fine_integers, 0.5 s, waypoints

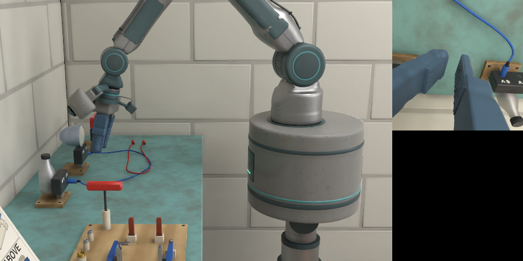R 599 172 113, 22 7 -97, 10 99 10, 14. Base. Camera 199 1621 552, 8 -96 -26, -100 -8 0
59902,17233,11340,1572,29202,1251,1390,0,0,0

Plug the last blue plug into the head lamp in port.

63571,-1225,9233,4338,27985,171,1390,-14,2,2
